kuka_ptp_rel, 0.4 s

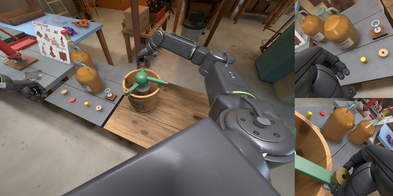R joints 75 48 -73 73 98 -58 -32, 629 -244 268, 1 1 -100, 64 77 2, 15, tips 14 20 104, 13 57 106, 5 37 58, -9 35 52, -18 34 47. L joints 109 58 -114 90 99 -59 5, 562 299 313, -22 8 -97, -88 42 23, 23, tips 13 -21 105, 18 -56 106, 4 -57 106, -11 -57 103, -23 -59 92. Torso joints 753. Base. Camera 119 -31 691, 50 -25 -83, -44 -90 0

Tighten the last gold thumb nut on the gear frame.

R: PTP_REL {A1 -0.01, A2 -0.14, A3 0.01, A4 -0.30, A5 0.07, A6 -0.04, A7 -0.17}
R: GRIP(21.7)
R: SET_thumb({thumb_x -5.8, thumb_y -19.2, thumb_z 3.9})
R: SET_index({index_x 0.1, index_y 18.7, index_z 4.2})
L: PTP_REL {A1 -0.09, A2 -0.15, A3 0.01, A4 -0.21, A5 0.07, A6 0.01, A7 -0.07}
